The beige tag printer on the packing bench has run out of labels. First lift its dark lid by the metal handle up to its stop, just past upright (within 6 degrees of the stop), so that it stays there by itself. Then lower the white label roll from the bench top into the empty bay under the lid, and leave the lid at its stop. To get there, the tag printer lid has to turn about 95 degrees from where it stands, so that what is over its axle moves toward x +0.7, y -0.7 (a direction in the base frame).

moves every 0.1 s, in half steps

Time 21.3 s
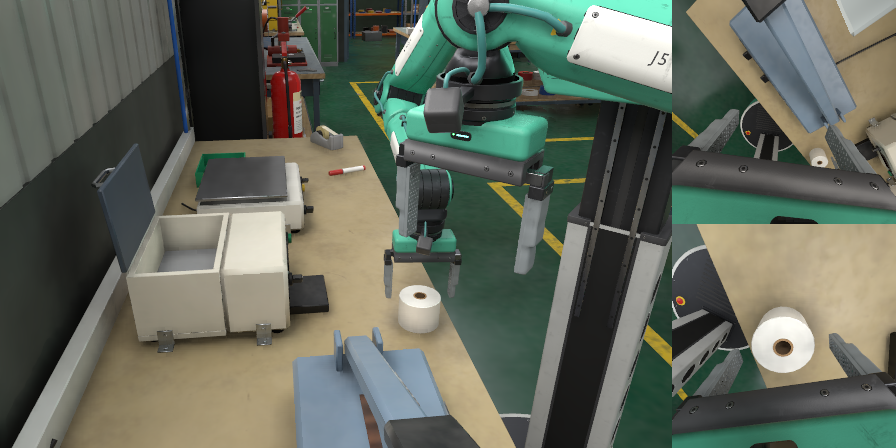C525 R541642473500600500400500499110e539566564 L529559365500600499423501563110e616526338

R502542502
R504532500
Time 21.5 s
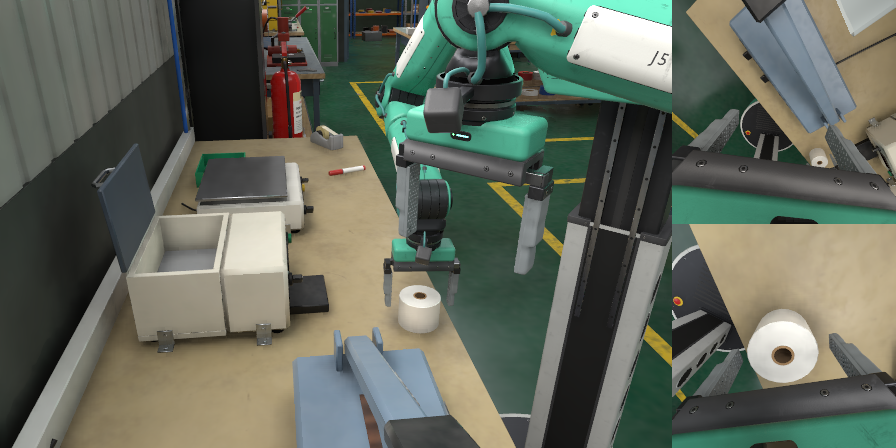C525 R541647473500600500400500499110e540567563 L529559365500600499423501563110e616526338

R504522500500500500460
R502512502500500500460
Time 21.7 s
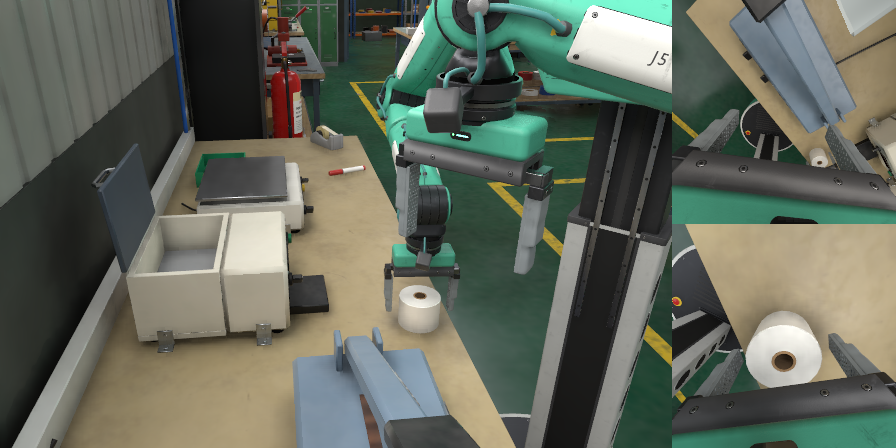C525 R541650473500600500400500499109e540568563 L529559365500600499423501563110e616526338

R500504500500500500460
R502500500500500500460
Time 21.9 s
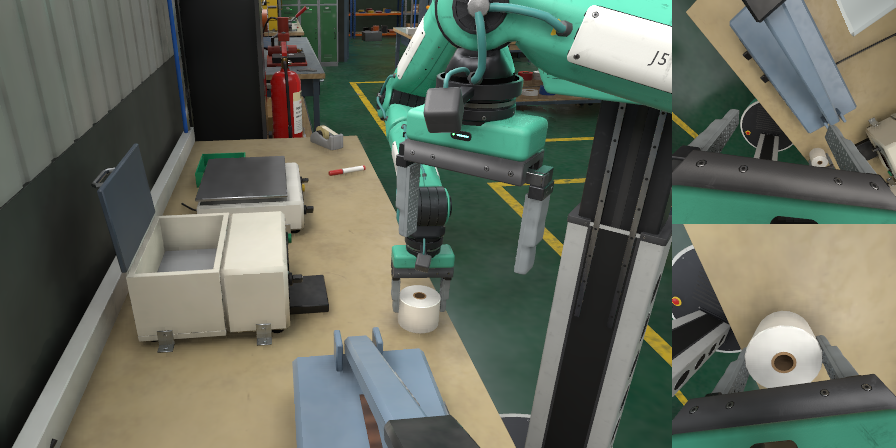C525 R541650473500600500400500499079e540568562 L529559365500600499423501563110e616526338

R502500500500500500490
R502500500500500500490
R502500500500500500490
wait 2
R502480500
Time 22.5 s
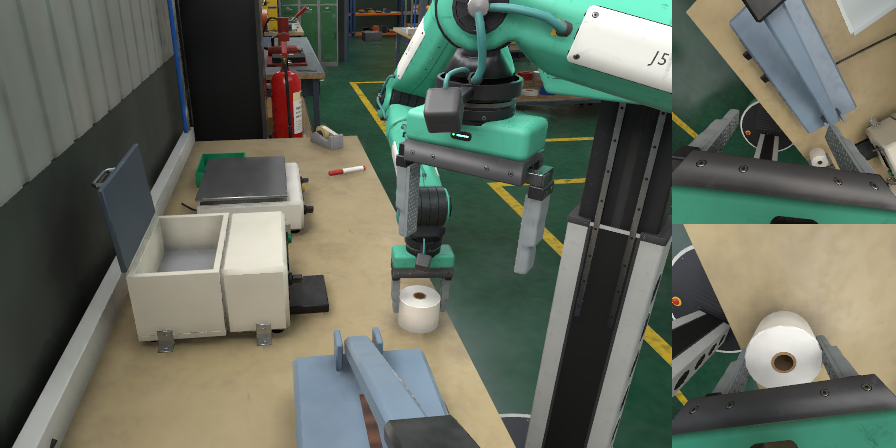C525 R541650473500600500400500499079e540568562 L529559365500600499423501563110e616526338

R502458500500502500500
R498430502500506500500
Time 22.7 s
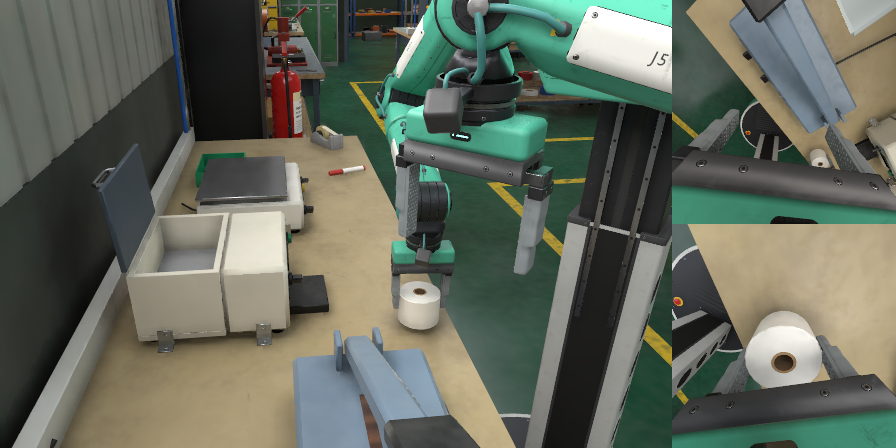C525 R541646473500600500400500500079e539567563 L529559365500600499423501563110e616526338

R492410503500514500500e494484517
R480396504500524500500e496482517
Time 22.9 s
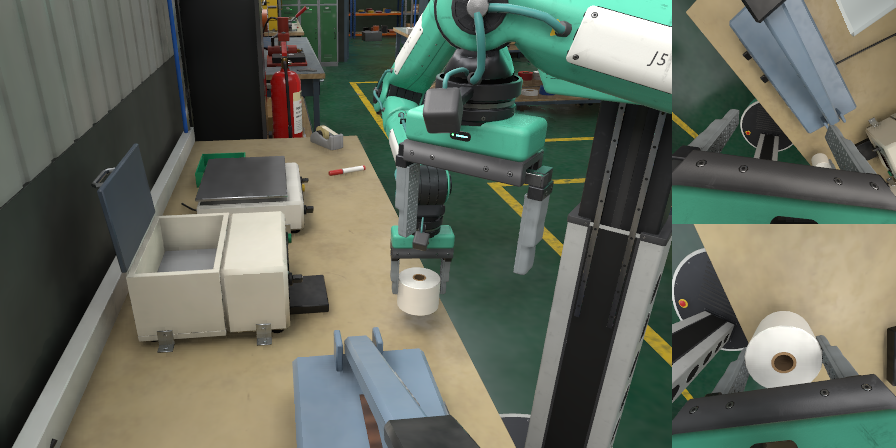C525 R541640474501600500400501502079e539565565 L529559365500600499423501563110e616526338

R468394505500532502500e493484513
R459394508500536502500e489486511
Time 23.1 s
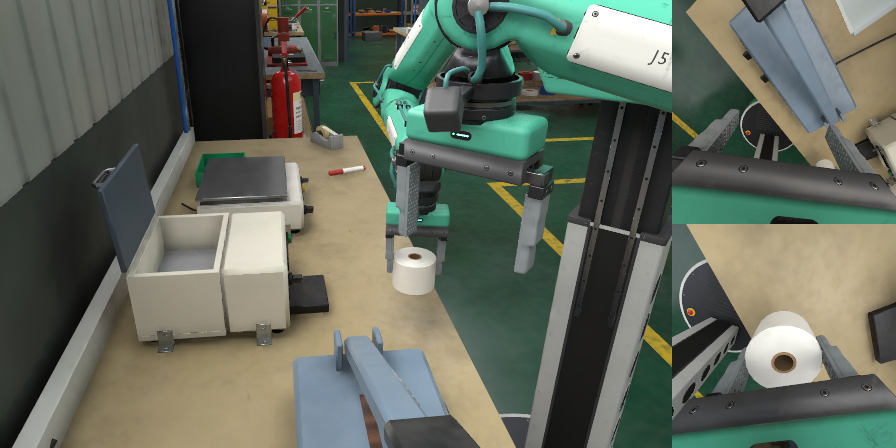C525 R537626474500600500401500516079e538563567 L529558365500600499423501563110e616525338

R453398509500536500500
R441408510500536500500
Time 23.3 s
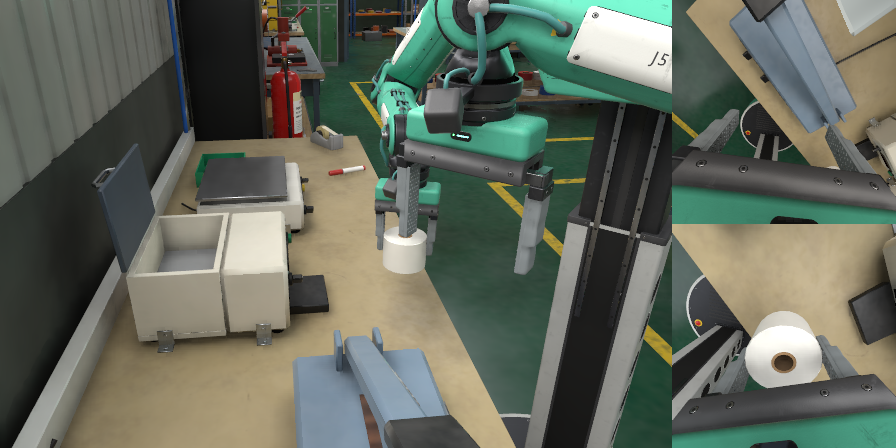C525 R531616475500600499404501529079e537561568 L529559365500600499423501563110e616526338

R427420511500536500500
R411440515500536500500
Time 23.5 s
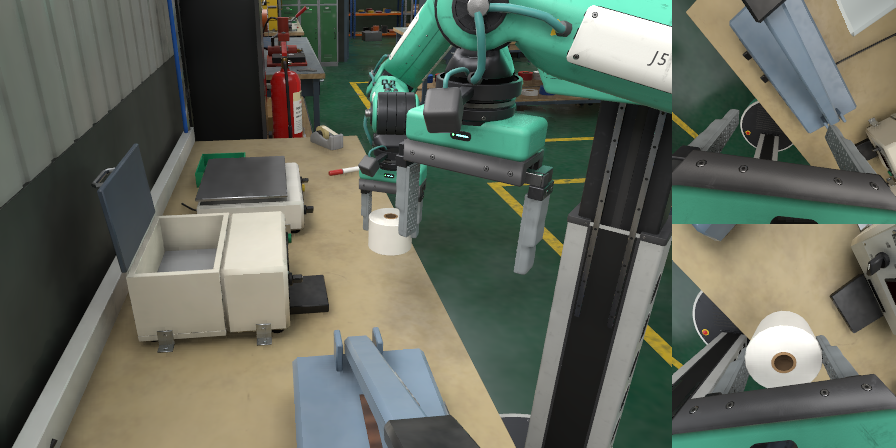C525 R524607476501600499409501541079e535560568 L529559365500600499423501563110e616526338

R401458516500536502500
R393476519502536502500
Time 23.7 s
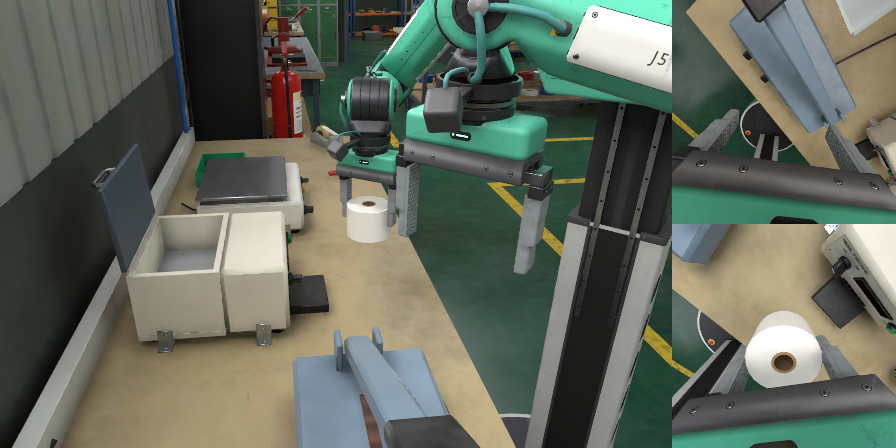C525 R513603478501600499415501553079e532559568 L529559365500600499423501563110e616526338

R391486517500536502500e482508484
R389494517500536502500e482512480
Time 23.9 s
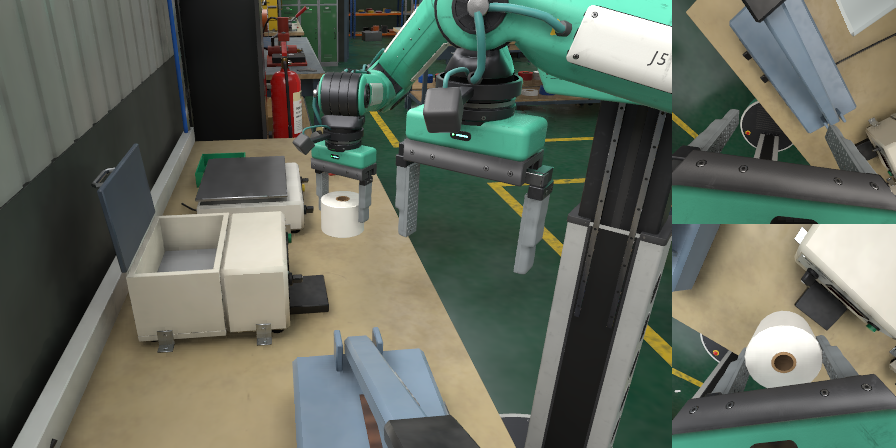C525 R501602480501600500423501563079e531559567 L529559365500600499423501563110e616526338

R391496519500536502500e464494485
R391496519500536500500e447476491
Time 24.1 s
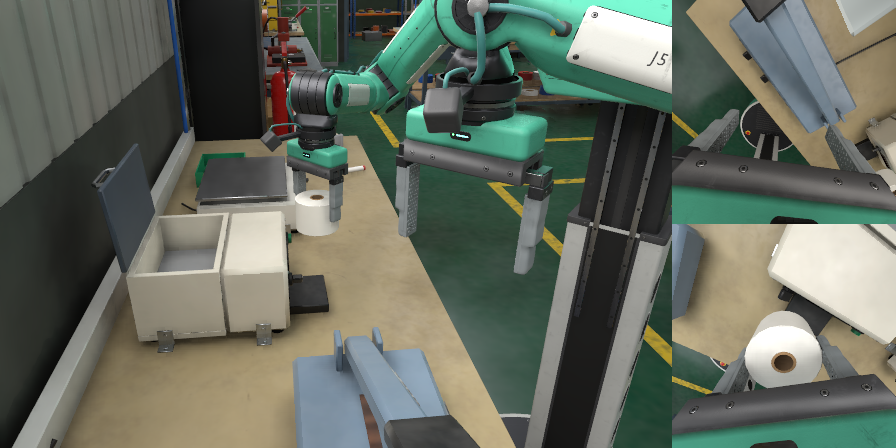C525 R490602481501600500432501573079e528559565 L529559365500600499423501563110e616526338

R389496519500538502500e448482485
R389496517500538502500
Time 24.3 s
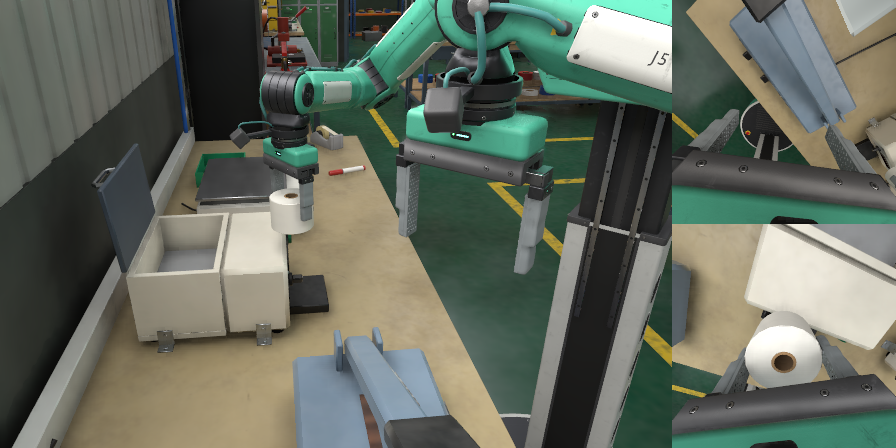C525 R481602483501600500440501580079e522557564 L529559365500600499423501563110e616526338

R389496517500536502500
R389494519500536502500
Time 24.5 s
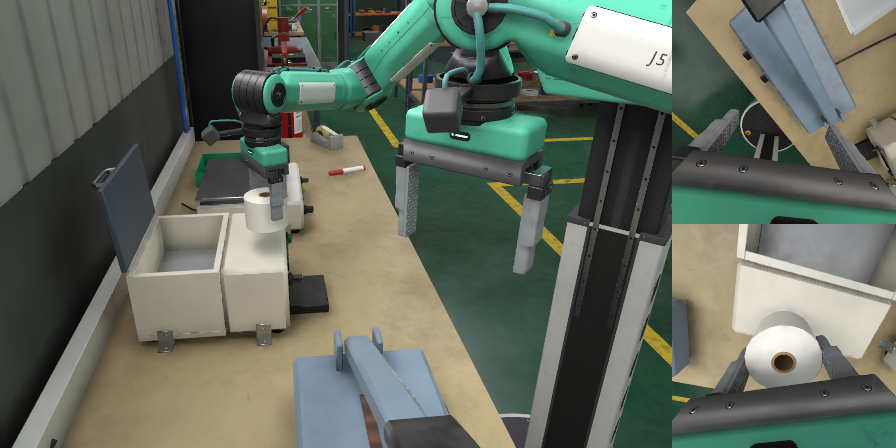C525 R466602485501600500454500589079e518558561 L529559365500600499423501563110e616526338

R391496519500536502500
R391496519500536502500
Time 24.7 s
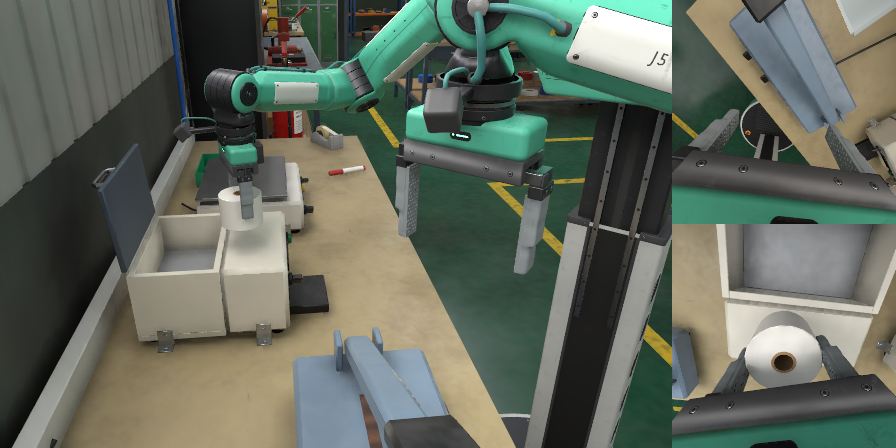C525 R454602487501600500466500594079e514558557 L529559365500600499423501563110e616526338

R393496519500534502500
R401498516500532502500
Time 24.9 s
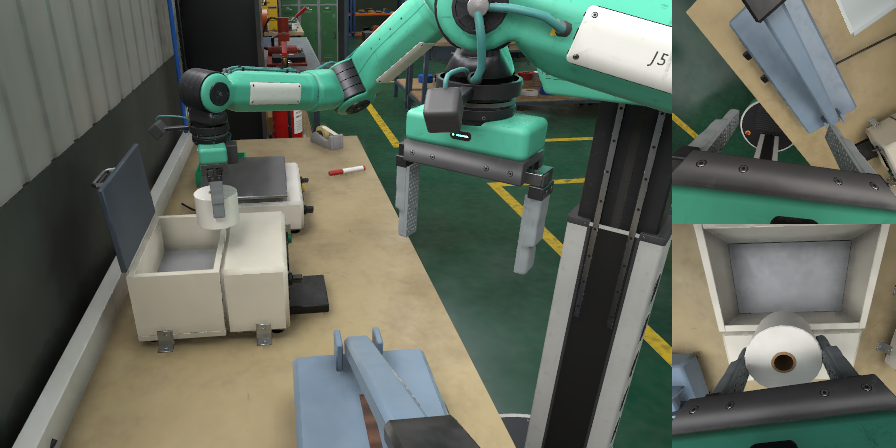C525 R442602489501600500478500598079e509557553 L529559365500600499423501563110e616526338

R415506515500526502500
R439520512500516502500
